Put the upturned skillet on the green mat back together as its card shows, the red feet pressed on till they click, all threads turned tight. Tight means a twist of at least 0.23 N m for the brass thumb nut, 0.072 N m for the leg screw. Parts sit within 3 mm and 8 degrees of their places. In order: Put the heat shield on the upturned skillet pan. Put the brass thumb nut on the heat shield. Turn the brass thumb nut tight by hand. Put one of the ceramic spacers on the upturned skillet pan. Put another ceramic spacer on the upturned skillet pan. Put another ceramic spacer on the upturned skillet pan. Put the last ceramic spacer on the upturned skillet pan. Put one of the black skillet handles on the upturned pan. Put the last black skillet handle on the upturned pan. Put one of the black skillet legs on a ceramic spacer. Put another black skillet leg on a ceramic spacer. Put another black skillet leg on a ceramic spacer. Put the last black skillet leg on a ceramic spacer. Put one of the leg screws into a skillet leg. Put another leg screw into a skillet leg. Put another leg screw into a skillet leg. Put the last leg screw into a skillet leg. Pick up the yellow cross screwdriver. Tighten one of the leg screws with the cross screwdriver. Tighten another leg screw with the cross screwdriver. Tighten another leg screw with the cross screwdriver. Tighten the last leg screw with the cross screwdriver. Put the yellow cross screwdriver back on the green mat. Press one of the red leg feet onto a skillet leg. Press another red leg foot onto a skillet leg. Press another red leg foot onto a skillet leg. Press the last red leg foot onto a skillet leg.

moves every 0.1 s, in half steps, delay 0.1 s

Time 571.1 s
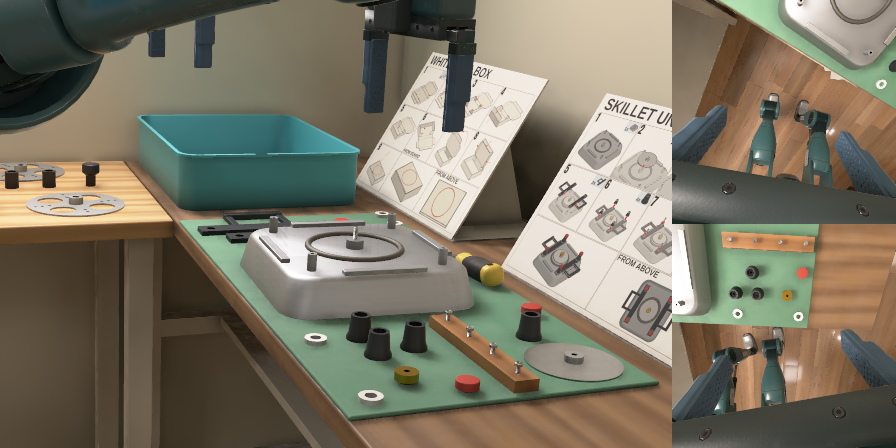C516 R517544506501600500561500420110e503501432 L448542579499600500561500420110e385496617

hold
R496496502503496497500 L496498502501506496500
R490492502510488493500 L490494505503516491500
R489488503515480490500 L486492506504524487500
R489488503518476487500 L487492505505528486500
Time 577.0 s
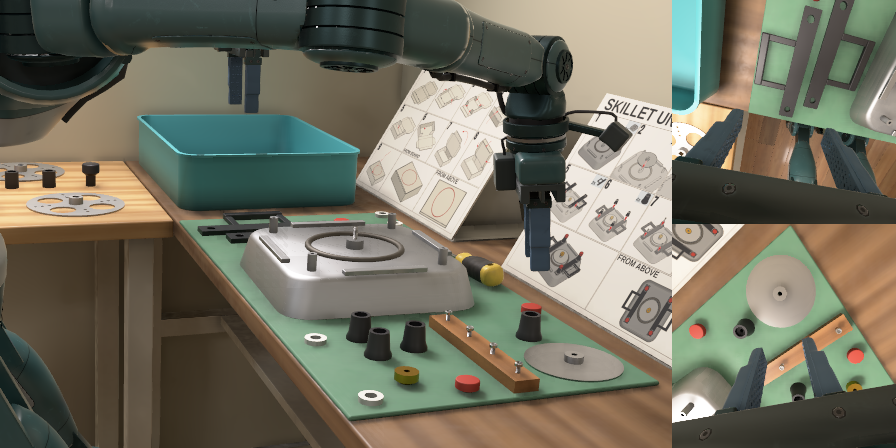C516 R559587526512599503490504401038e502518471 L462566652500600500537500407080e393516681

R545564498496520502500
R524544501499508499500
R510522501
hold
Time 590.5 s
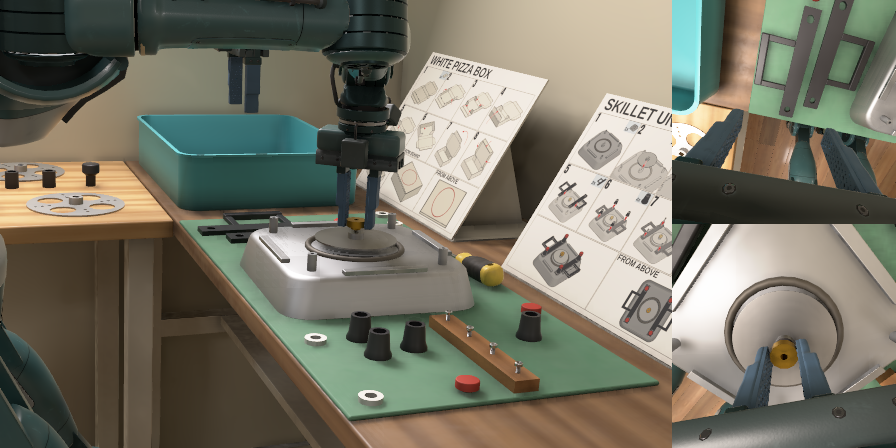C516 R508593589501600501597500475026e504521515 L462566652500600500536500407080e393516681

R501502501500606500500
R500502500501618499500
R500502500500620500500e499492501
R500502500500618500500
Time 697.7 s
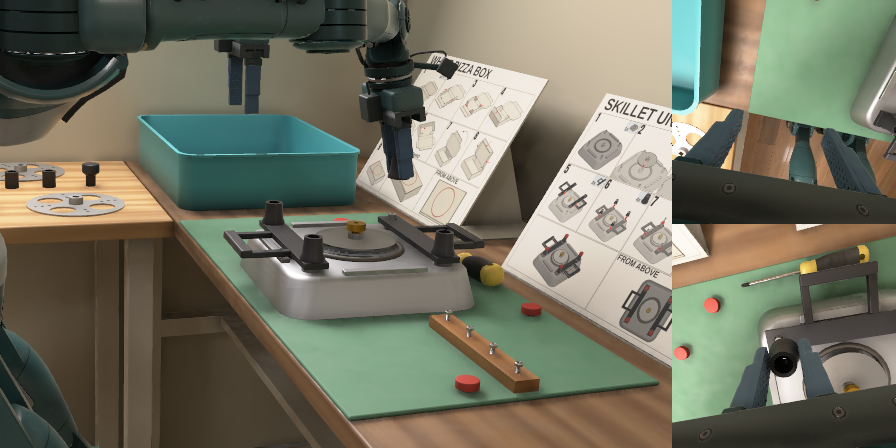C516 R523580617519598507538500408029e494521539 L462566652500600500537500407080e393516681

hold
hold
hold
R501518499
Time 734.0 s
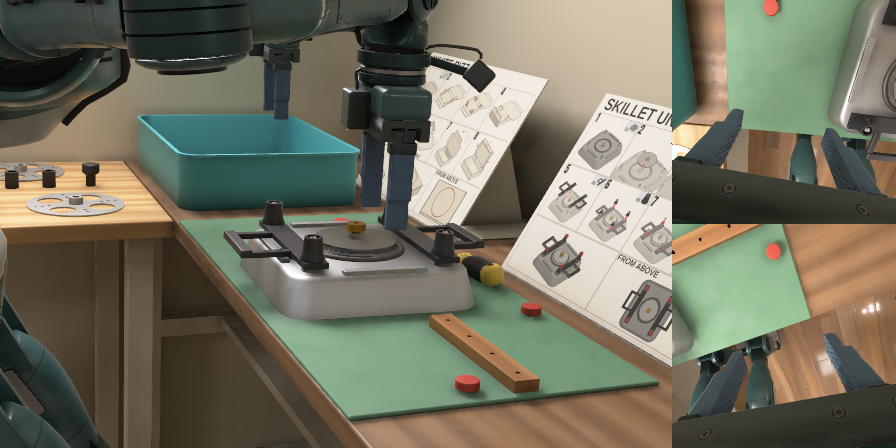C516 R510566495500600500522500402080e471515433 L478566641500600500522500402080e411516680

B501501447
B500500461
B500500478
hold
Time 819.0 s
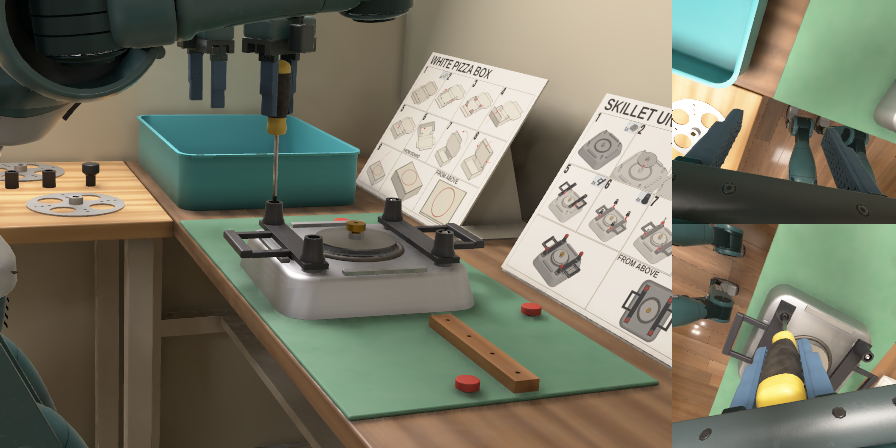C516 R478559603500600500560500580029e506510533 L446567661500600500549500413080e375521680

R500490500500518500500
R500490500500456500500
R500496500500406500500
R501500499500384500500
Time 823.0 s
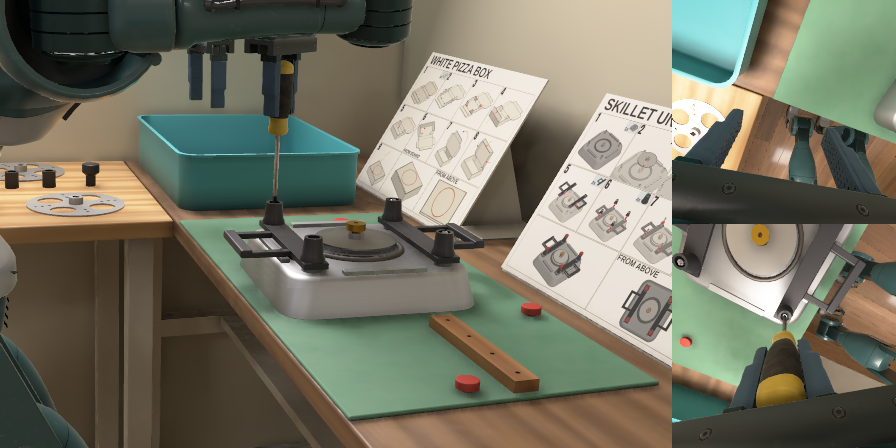C516 R479559603501600500442500419029e507517534 L446566661500600500549500413080e375521680

R500508500500622500500
R500508500500622500500
R500508500501620499500
R499508499503622500500
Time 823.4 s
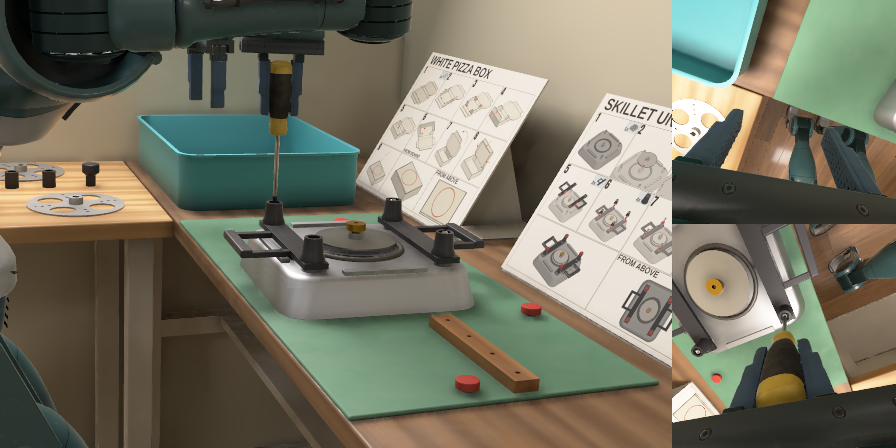C516 R479559603501600499400501494029e507516534 L446566661500600500549500413080e375521680

R500508500503620500500
R499508501500620500500
R499508501500622500500
R499508501500622500500
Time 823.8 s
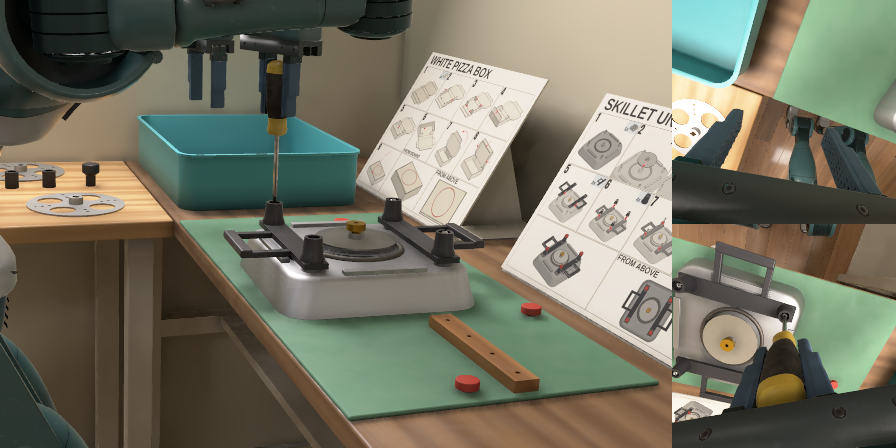C516 R478559603501600499432501573029e507515534 L446566661500600500549500413080e375521680

R500508500501622501500
R500508500501620501500
R499508501500620500500
R500506503500620500500
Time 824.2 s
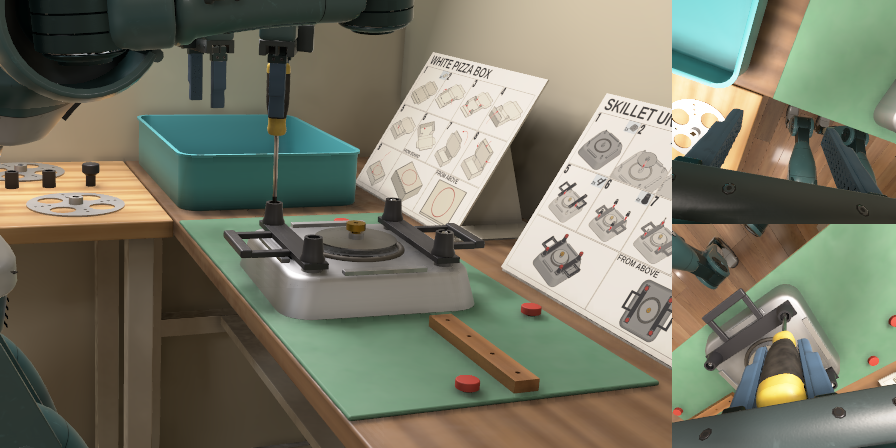C516 R478559603500600500513500599029e507513533 L446566661500600500549500413080e375521680

R500506503500614500500
R501506501500574500500
R500506500500528500500
hold
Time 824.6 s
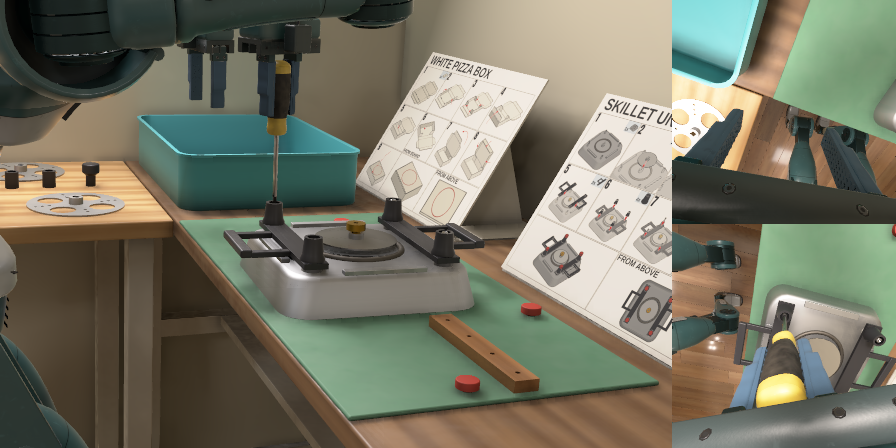C516 R478559603500600500570500572029e506512534 L446566661500600500549500413080e375521680

hold
R500498500
R500490500501494501500
R500488500501454501500
R499490499500408500500
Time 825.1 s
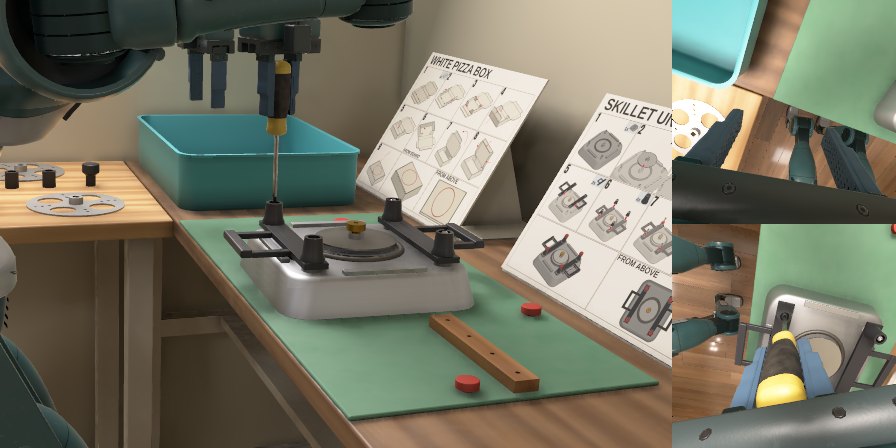C516 R478559603500600500569500573029e507512533 L447567661500600500549500413080e375521680

R500500497500386500500
R501502499500382500500
R503502500500382500500
R500502500500380500500
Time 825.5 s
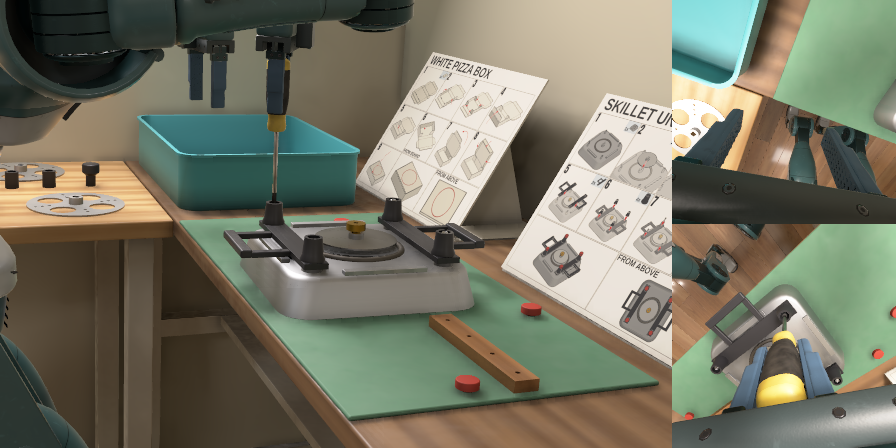C516 R478558603500600500500500600029e507513533 L447566661500600500549500413080e375521680

R500502500500380500500
R501502501500388500500
R500508500500432500500
R500512500500482500500
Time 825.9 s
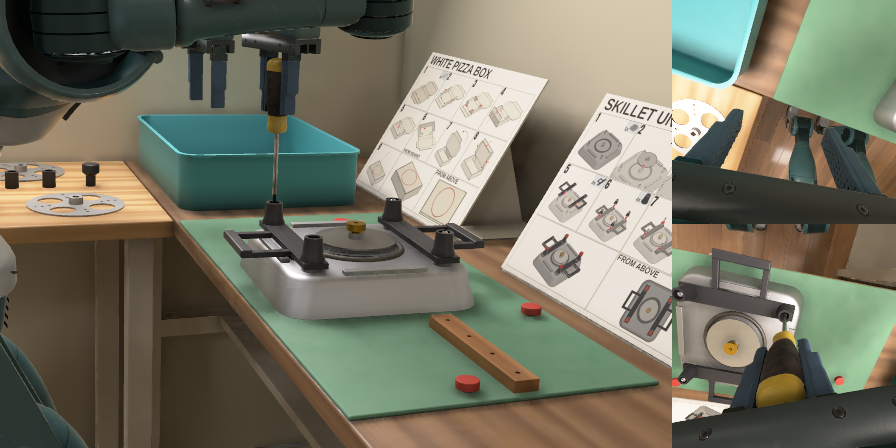C516 R478558603500600500424501564029e507515534 L446566661500600500549500413080e375521680

R500510500501538499500
R500508500501580501500
R500508500501598501500
R499508501500596500500
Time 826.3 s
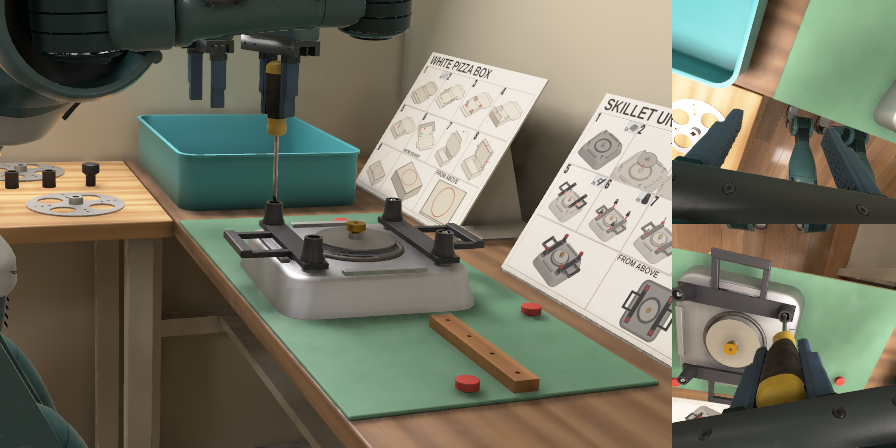C516 R478559603501600500436501577029e507515533 L446566661500600500549500413080e375521680

R499508501500562500500
hold
R500508500501508501500
hold
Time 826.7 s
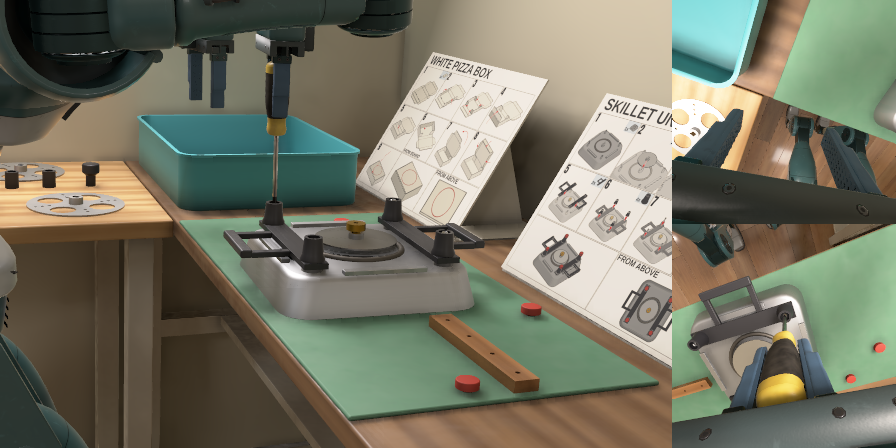C516 R478559603501600500475500597029e507514534 L446567661500600500549500413080e375521680

hold
R501504501500494500500
R501498501500488500500
R501478501501490501500
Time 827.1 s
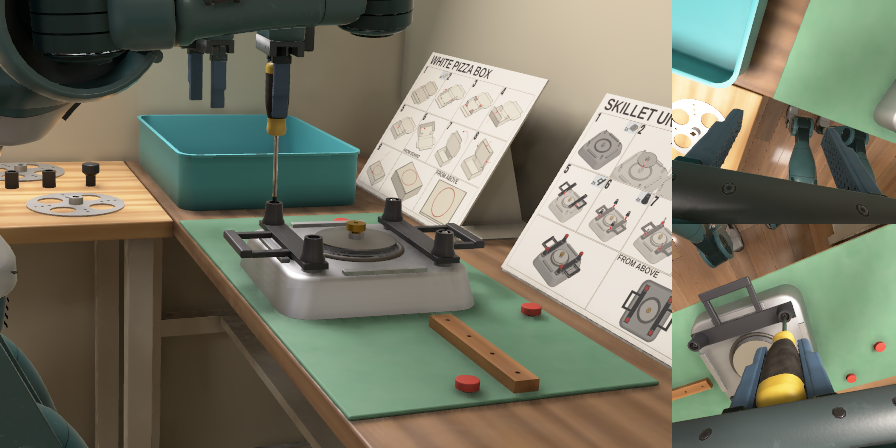C516 R478559603501600500474500597029e507514534 L446567661500600500549500413080e375521680

R506458503501486501500
R523454508500450500500
R539466514499410499500e495480506
R544480517500390500500e496472499
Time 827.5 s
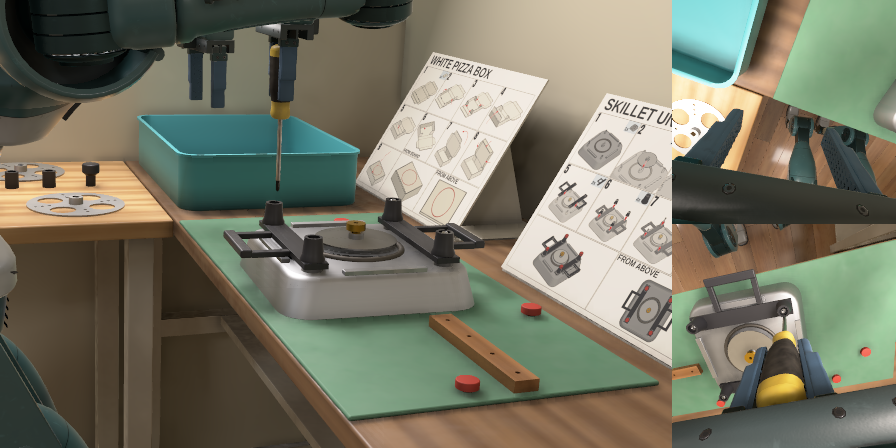C516 R480552603500600500456500590029e506511534 L446566661500600500549500413080e375521680

R542490514500386500500
R539492514501386499500
R537496516500384500500
R539498514500384500500
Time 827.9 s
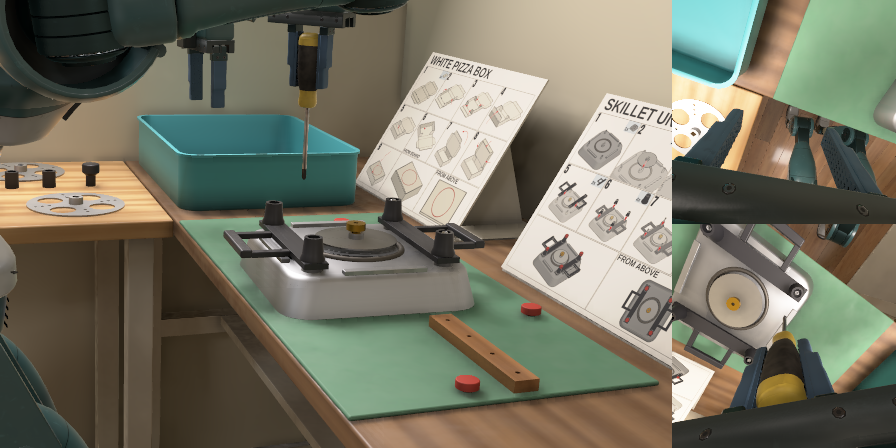C516 R489549607501600500404501528029e506508534 L446566661500600500549500413080e375521680

R537500513500386500500
R539498514501384499500
R540500516501384499500
R539500514500384500500
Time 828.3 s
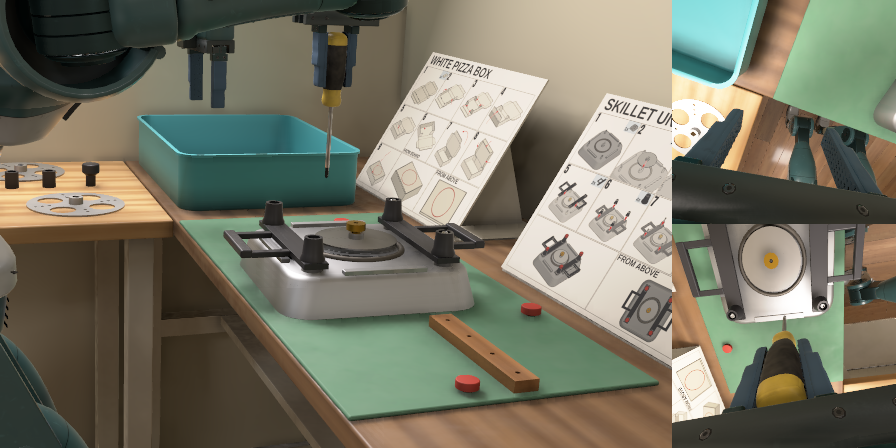C516 R498549610501600500416501446029e505510536 L446566661500600500549500413080e375521680

R539502514500384500500
R539502514500384500500
R539502514500384500500
R539502514500384500500
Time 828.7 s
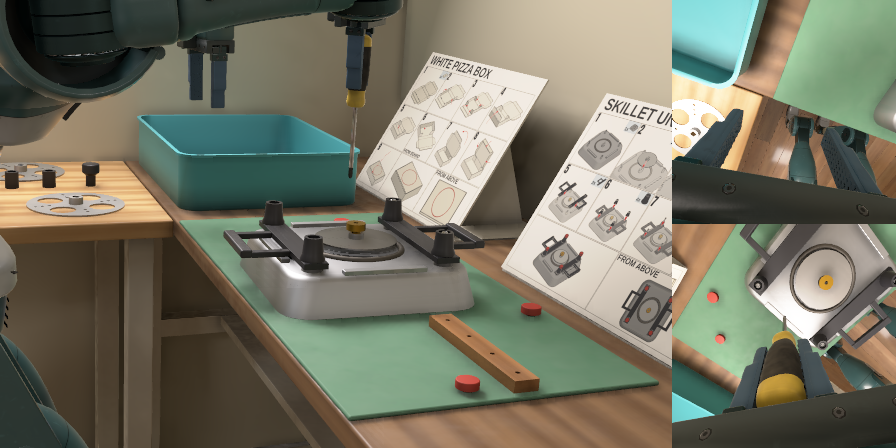C516 R506549613500600500485500401029e504510539 L446567661500600500549500413080e375521680

R539502514501386499500
R543504515501386499500
R544508517501394499500
R537514513499428499500
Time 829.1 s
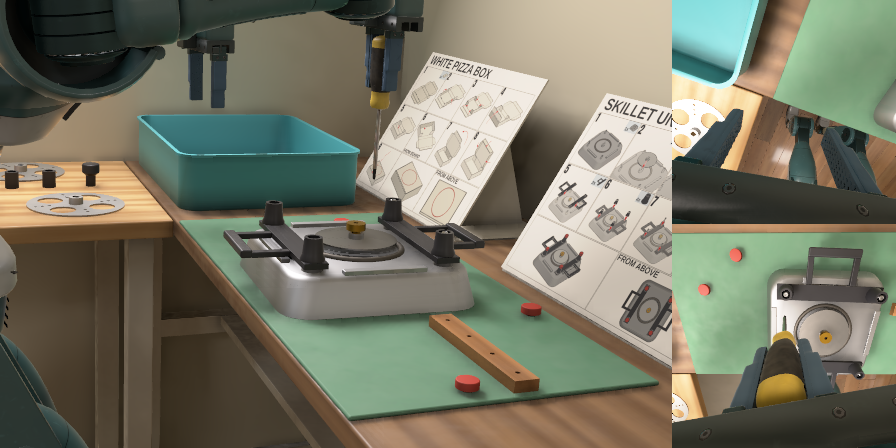C516 R515550616500600501565501424029e501510543 L446567661500600500549500413080e375521680

R526518508499464499500
R512512505
R504504501501496499500
hold
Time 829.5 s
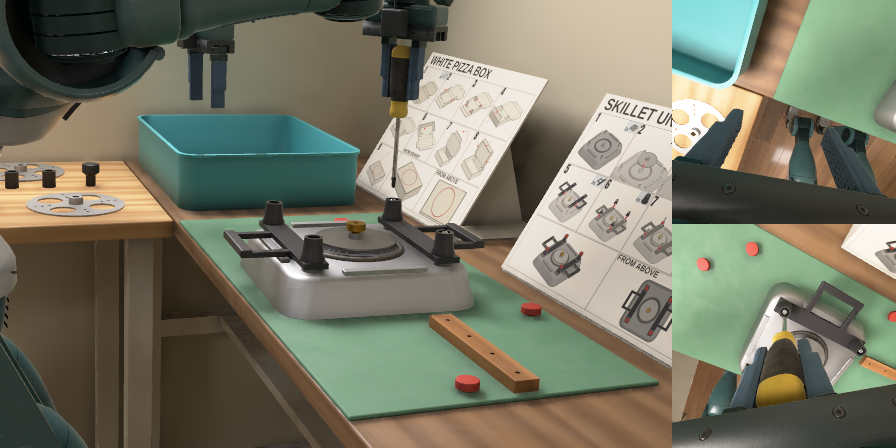C516 R521553618500600500587500450029e499511547 L446567661500600500549500413080e375521680

hold
R500510500
R500520500
R500522500
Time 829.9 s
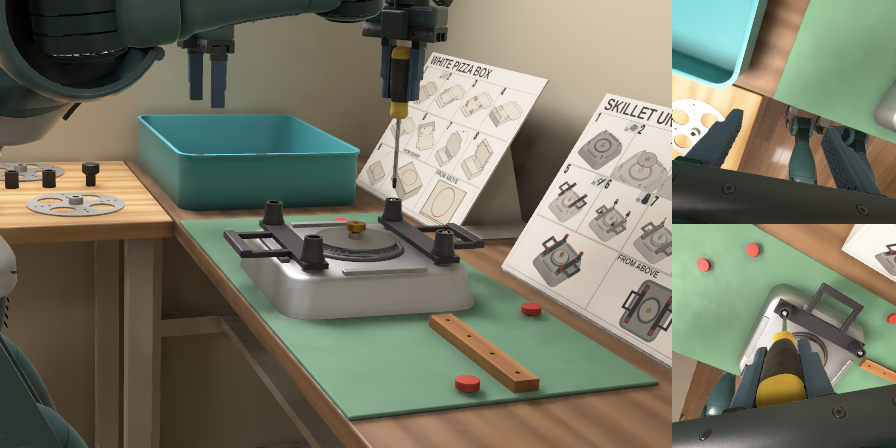C516 R521554618501600501587500451029e499512546 L446567661500600500549500413080e375521680

R500520500
R500516500
R500510500499508501500
R500508500499550501500
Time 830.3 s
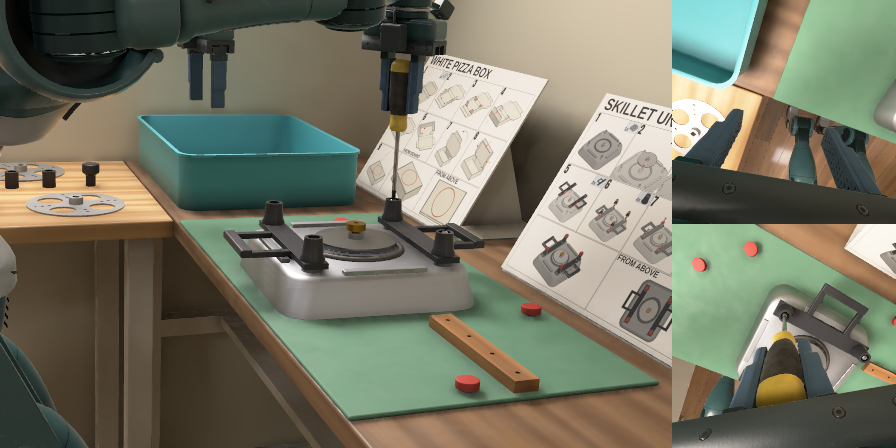C516 R521558618501600501587500451029e500514546 L446566661500600500549500413080e375521680

R500508500500594500500
R500508500501614501500
R503508500501618501500
R501508501500620503500
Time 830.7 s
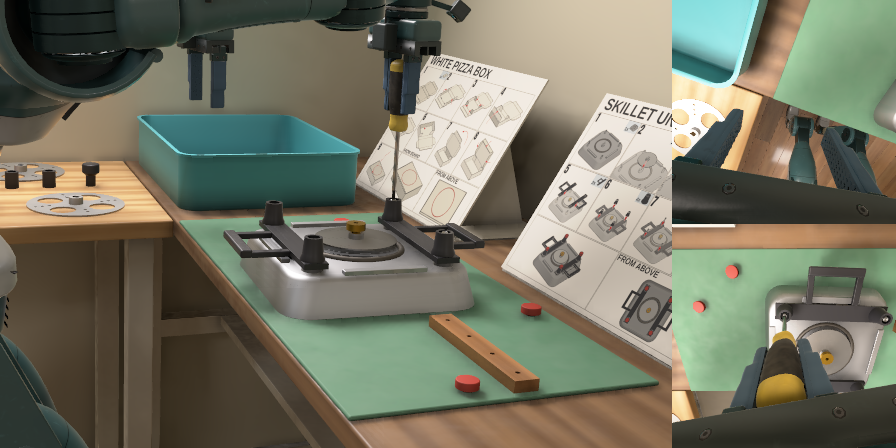C516 R521558618501600501547500412029e500514546 L446566661500600500549500413080e375521680

R500508500499620501500
R500506500500620500500
R500506500501618501500
R501506499501620501500
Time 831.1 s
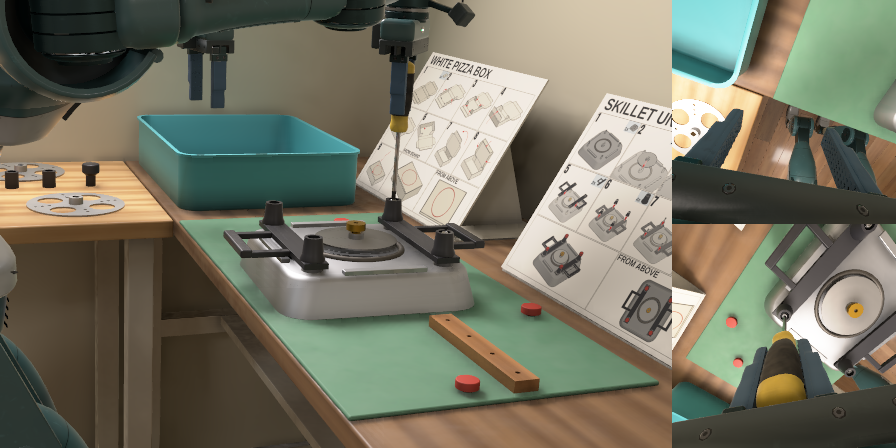C516 R521558618501600500462500408029e500514546 L446567661500600500549500413080e375521680

R500506500500620500500
R500506500500618500500
R500506500500620500500
R500506500500618500500
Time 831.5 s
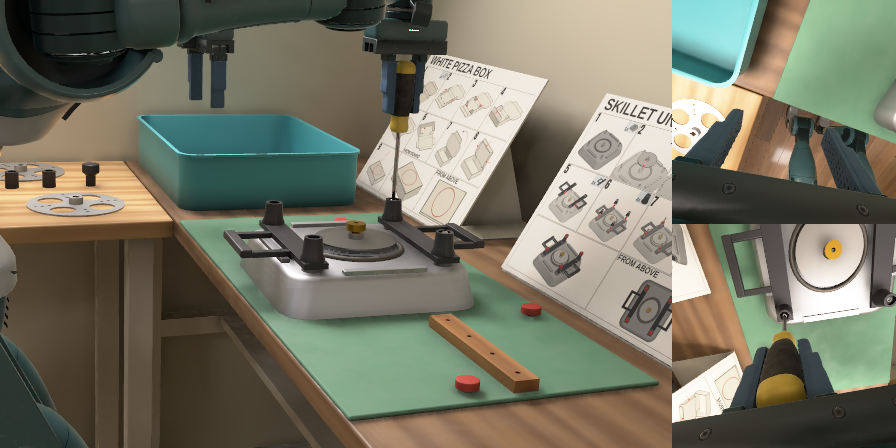C516 R521558618501600500404501471029e500514546 L446566661500600500549500413080e375521680

R500506500500618500500
R497506500500620500500
R499506499500620500500
R499506501500620500500
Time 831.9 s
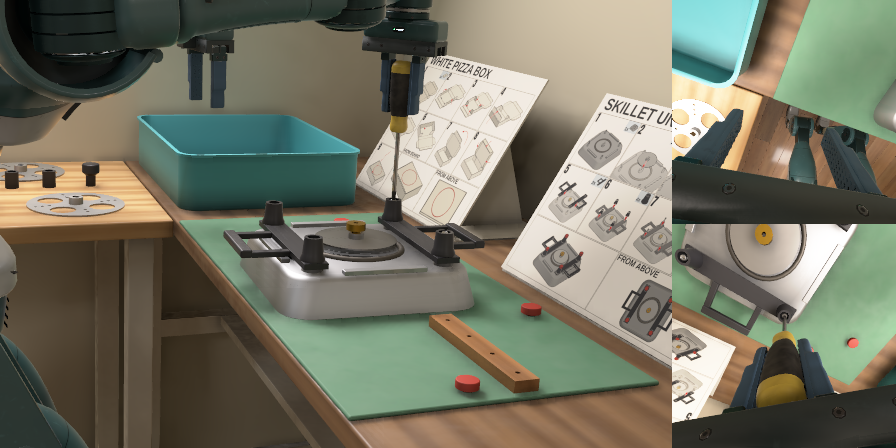C516 R521558617500600500416500555029e500514546 L446566661500600500549500413080e375521680

R499506501500620500500
R499506501500620500500
R499506501500620500500
R499506501500618500500
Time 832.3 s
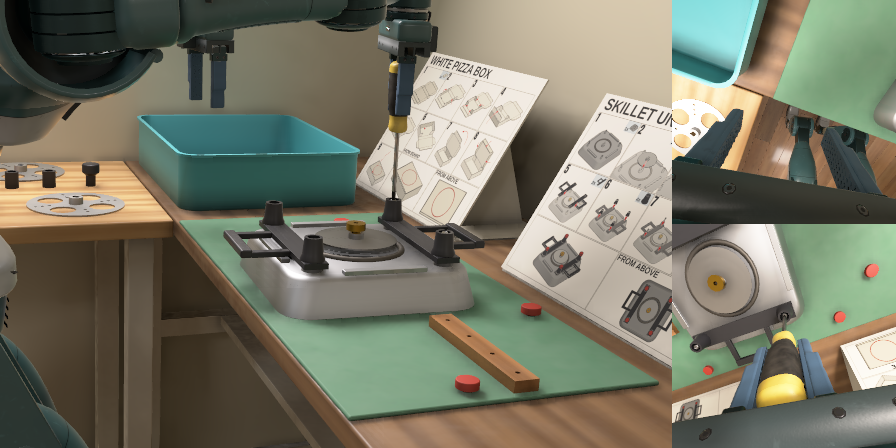C516 R521558617500600500489500599029e500514545 L446566661500600500549500413080e375521680

R499506501500620500500e500510503
R501506501500620500500
R501506501499620501500
R501506501500618500500
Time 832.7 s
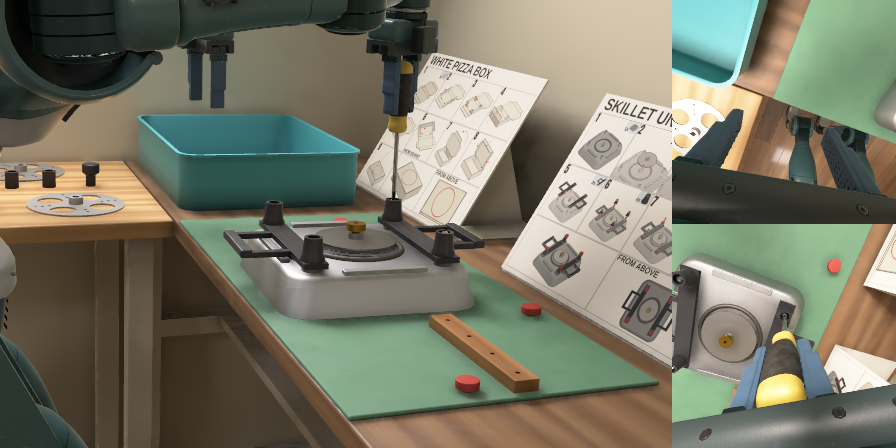C516 R521558618501600500570499572029e500515546 L446567661500600500549500413080e375521680

R500504500500612500500
R500498500500570500500
R500490500499520501500
R500490500500456500500
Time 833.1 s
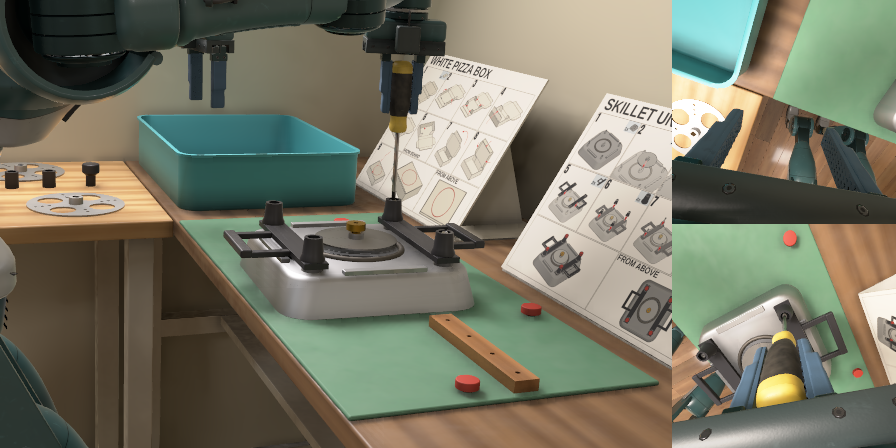C516 R521558618500600500600500507029e500515546 L446566661500600500549500413080e375521680

R499494499500406500500
R500500497500384500500
R500500500500380500500
R500500500500382500500
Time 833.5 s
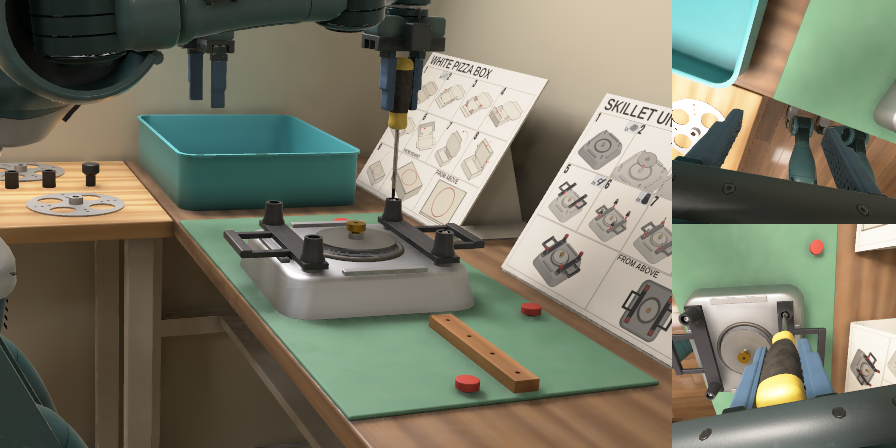C516 R521557618500600500581500559029e500514546 L446566661500600500549500413080e375521680

R500500500500380500500
R501500499500380500500
R501498499500380500500
R501498499500380500500
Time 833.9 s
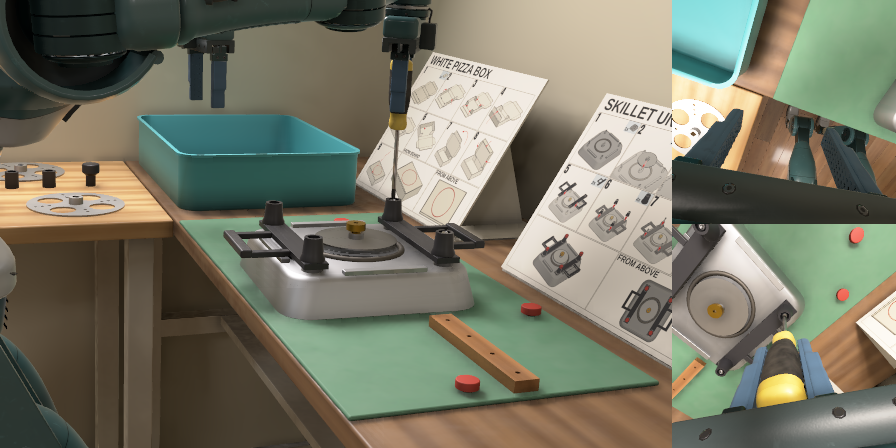C516 R521557618500600500506500600029e500514546 L446566661500600500549500413080e375521680

R501500499500380500500
R503500500500380500500
R501500501500380500500
R499500501500380500500
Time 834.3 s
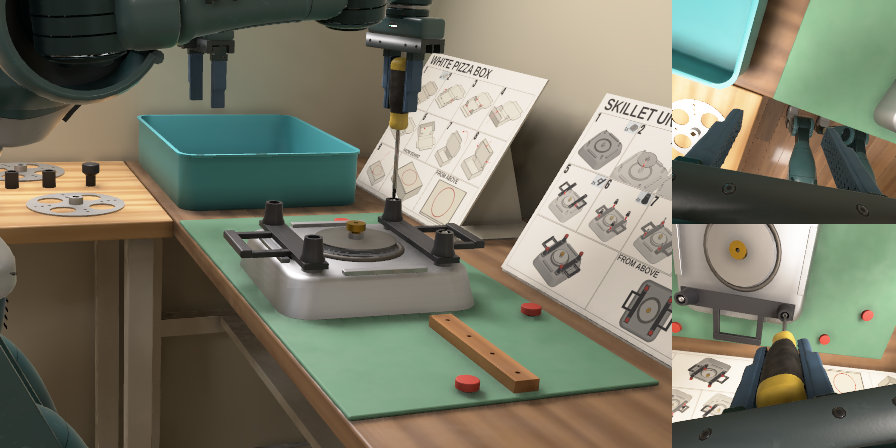C516 R521557617500600500426500567029e500514546 L446567661500600500549500413080e375521680

R500500500500380500500
R501500501500380500500
R501500501501380501500
R499500501501380501500
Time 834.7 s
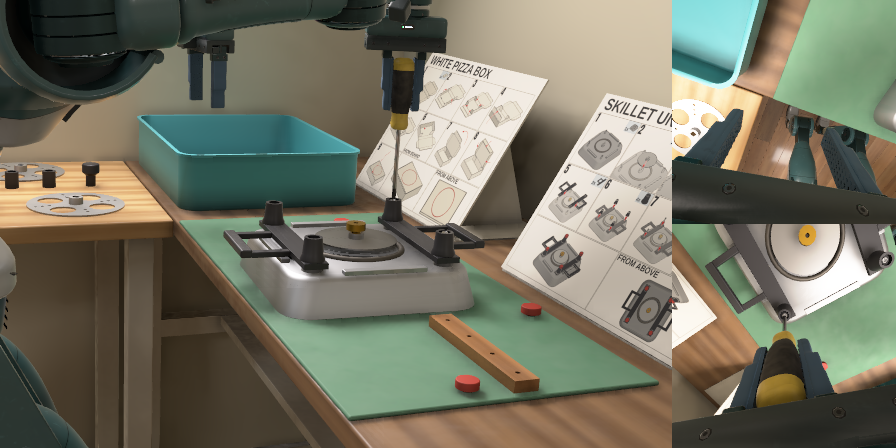C516 R521557618501600500401501484029e500514546 L446567661500600500549500413080e375521680

R500500500500380500500
R499500501500380500500
R500500503500380500500
R499502501500380500500
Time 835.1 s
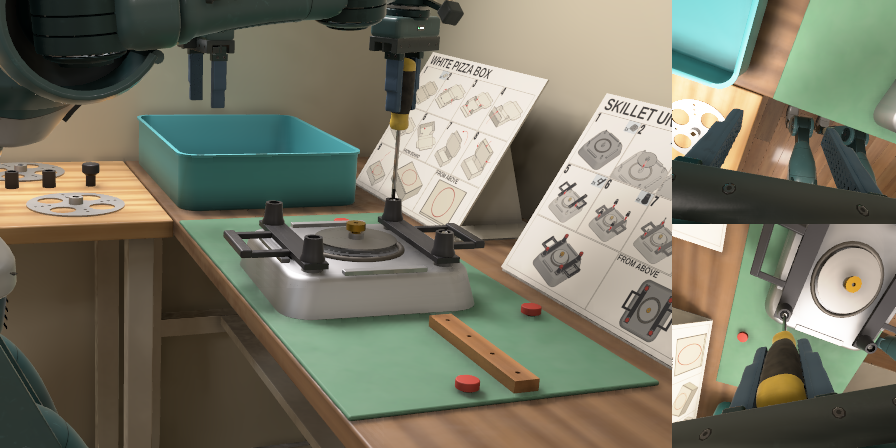C516 R521557618500600501450501413029e500514546 L446567661500600500549500413080e375521680

R500502500500388500500
R500506500500428500500
R500510500500482500500
R500508500500544500500
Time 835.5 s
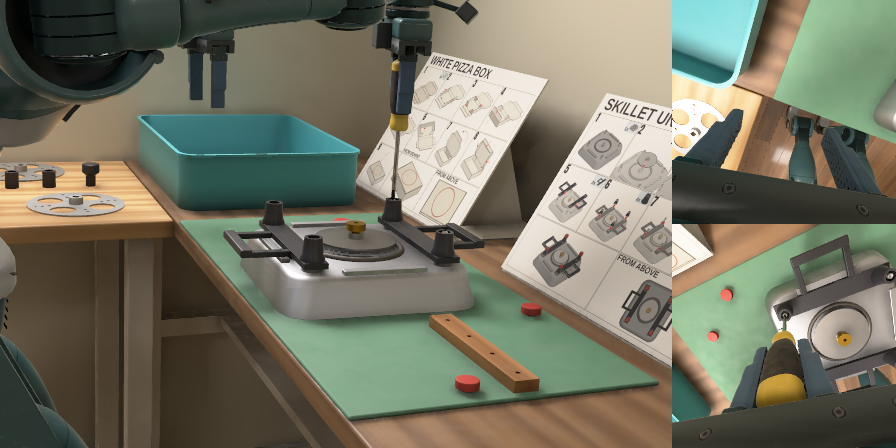C516 R521558618500600500522500403029e500514546 L446567661500600500549500413080e375521680

R500508500501584501500
R500506500501566501500
R500506500500528500500
hold
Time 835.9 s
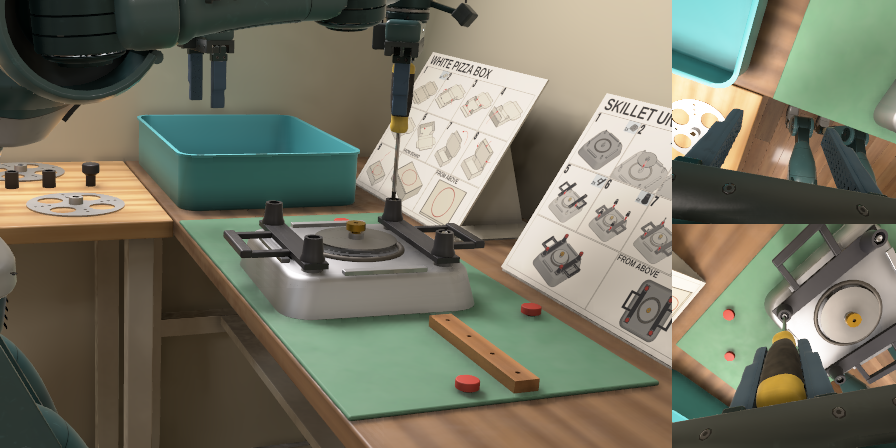C516 R521558618501600501483501401029e500514546 L446566661500600500549500413080e375521680

hold
R500506500501550501500
R501506501501600501500
R501506501500620500500
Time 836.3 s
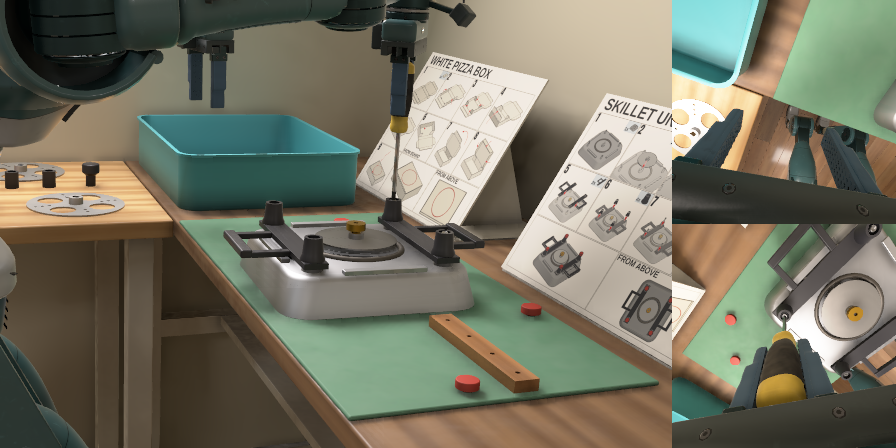C516 R521558618501600501468501405029e500514546 L446567661500600500549500413080e375521680

R500506500500622500500
R500506500500622500500
R500506500501622501500
R500506500500620500500
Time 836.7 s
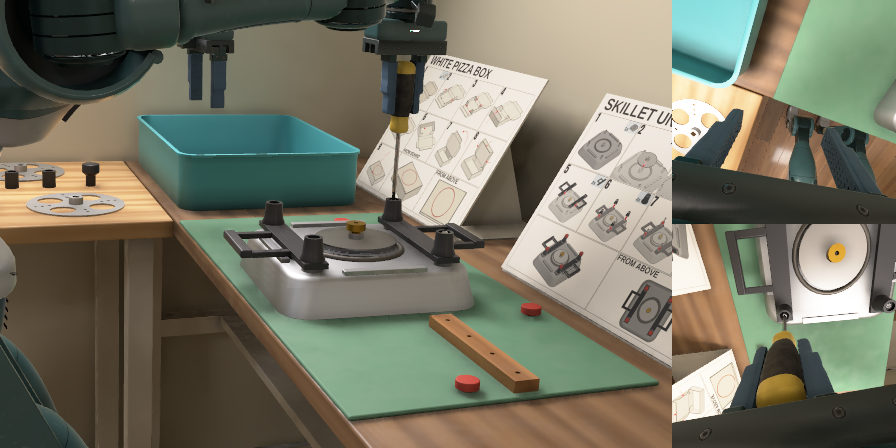C516 R521558618501600500406501465029e500514546 L446566661500600500549500413080e375521680

R500506500500622500500
R500506500500622500500
R500506500500624500500e501510499
R500506500500622500500
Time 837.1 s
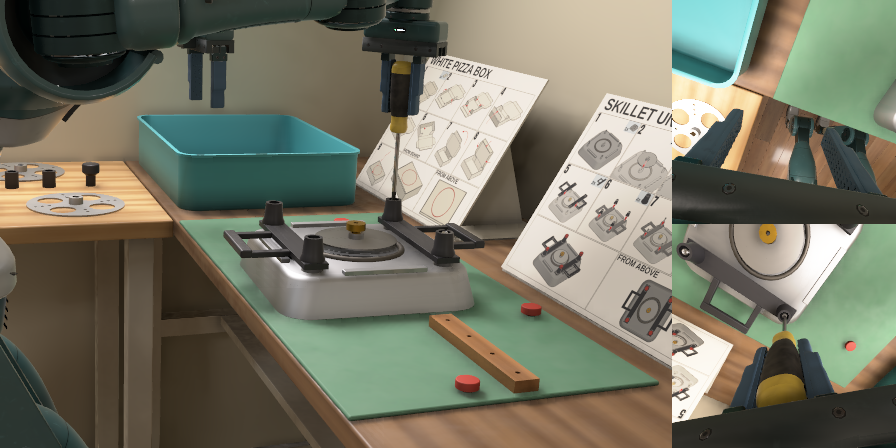C516 R521558617500600500414500550029e500514546 L446566661500600500549500413080e375521680

R499506501500622500500
R499506501500622500500
R499506501500622500500
R499506501500622500500
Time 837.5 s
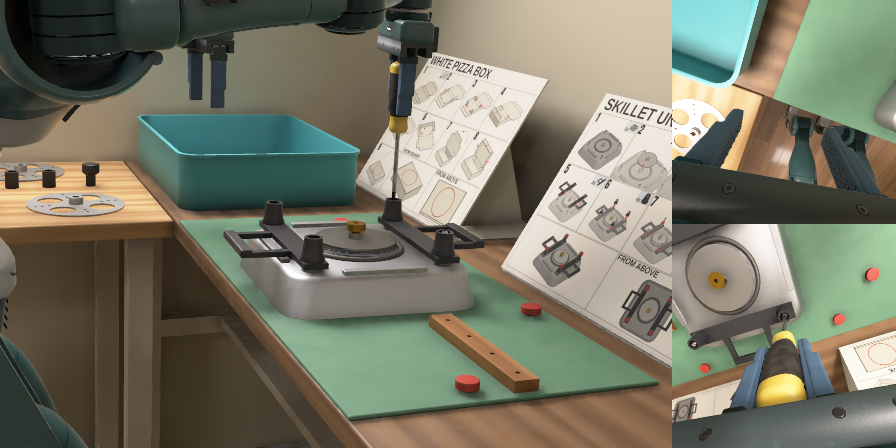C516 R521558617500600500486500599029e500515546 L446566661500600500549500413080e375521680

R500506500500622500500
R501506501500620500500
R501506501500622500500
R500506503500622500500
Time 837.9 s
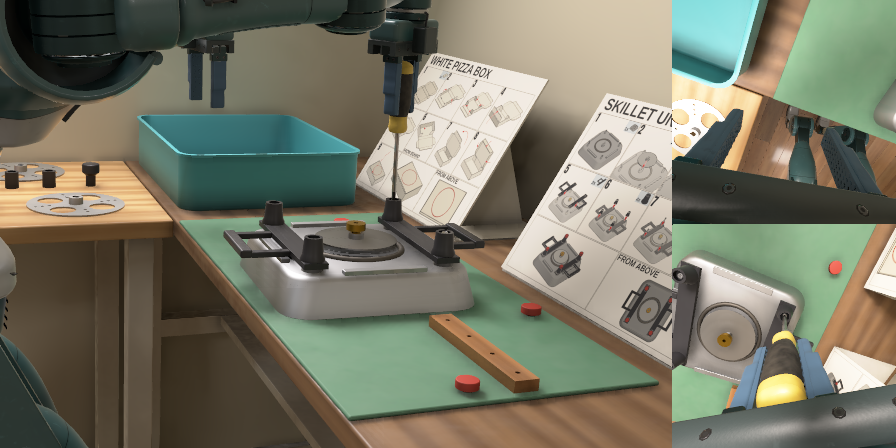C516 R521558618500600500567500574029e500515546 L446566661500600500549500413080e375521680

R501504501500616500500
R501498501500574500500
R500490500500520500500
R500490500500456500500
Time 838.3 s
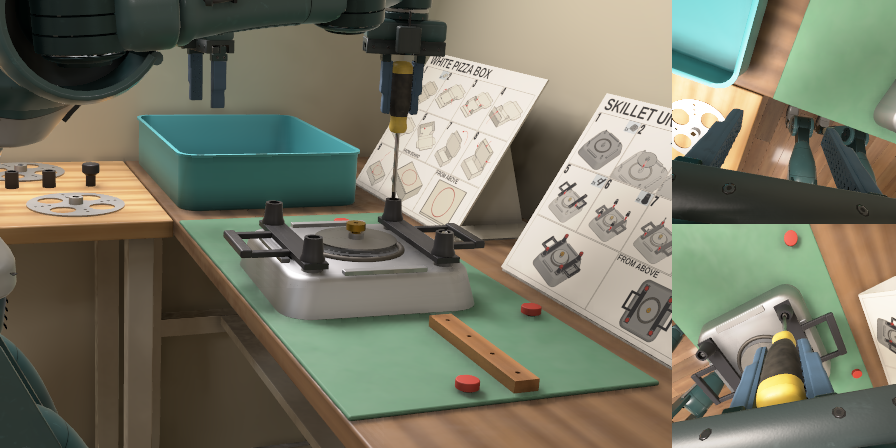C516 R521558618500600500600500508029e500515546 L446567661500600500549500413080e375521680

R499496499500406500500
R500500497500384500500
R501500499500380500500
R501500499500380500500
